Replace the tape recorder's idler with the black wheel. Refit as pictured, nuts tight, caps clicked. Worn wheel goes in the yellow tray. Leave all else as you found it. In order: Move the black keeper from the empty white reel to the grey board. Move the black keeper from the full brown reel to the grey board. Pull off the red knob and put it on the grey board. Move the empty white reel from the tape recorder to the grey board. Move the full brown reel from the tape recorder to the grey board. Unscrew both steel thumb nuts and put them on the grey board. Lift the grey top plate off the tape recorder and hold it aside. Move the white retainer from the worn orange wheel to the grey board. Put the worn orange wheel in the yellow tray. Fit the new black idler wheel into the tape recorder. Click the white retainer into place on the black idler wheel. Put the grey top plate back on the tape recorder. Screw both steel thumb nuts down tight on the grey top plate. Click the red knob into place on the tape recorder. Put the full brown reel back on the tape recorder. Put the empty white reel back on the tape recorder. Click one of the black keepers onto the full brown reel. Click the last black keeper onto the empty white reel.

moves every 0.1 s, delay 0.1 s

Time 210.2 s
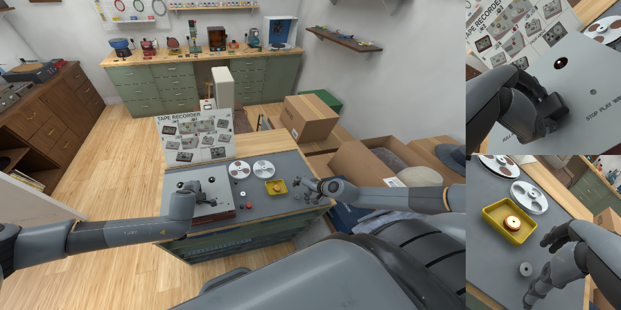C548 R580674344500600500469500595073t517501625i528590625m506590625r487540567e619558274 L459660328499600504519504402029t517476623i526431625m506431624r485431621e389582260 E481549

Ri499488500m500488500 L500507499r498506498e502505499
Rt500502498i499489500m500488500 L500504499r498506499e501503499
Rt500508500i499489500m500490500 Lr498506499
Rt500512500i500495500m500495500 Lr498506499
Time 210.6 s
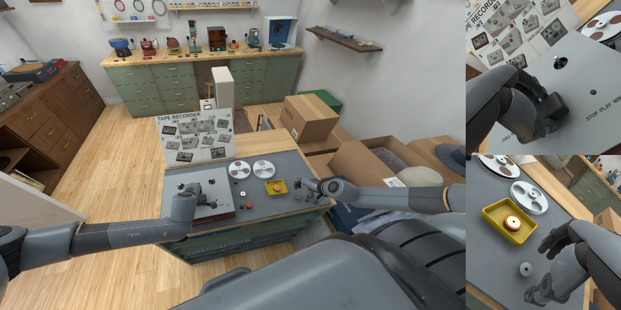C548 R580674344500600500469500595054t517506624i526576625m506576625r487540567e619558274 L459663328499600504519504402029t517476623i526431625m506431624r485431621e390583260 E481549

Rt500512500i500496500m500497500 L500498500r498507498
Rt500510500 Lr498507498
Rt500501500i500497500m500497500 Lr498507498
Rt500500499i500499500m500499500 Lr498506498
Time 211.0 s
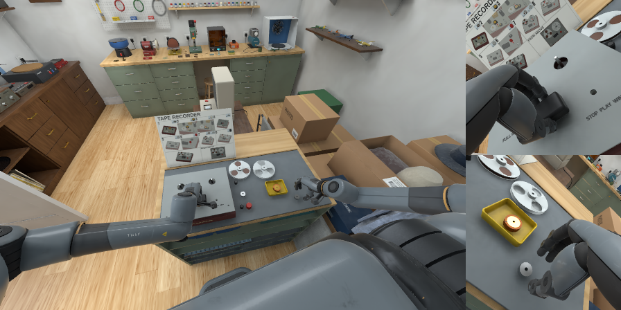C548 R580674344500600500469500595039t517517624i526572625m506572625r487540567e619558274 L459663328499600504519504402029t517476623i526431625m506431624r485431621e390583260 E481549

Rt500501500 Lr498506498
Rt500508499i500498499m500498499r500500499 L500500499r498506499
Rt500503500i500501500m500501500r500500501 L500503499r498506499
Rt500502500r500500501 L501504500r498506499
Rr500500501 L500504500r498507498
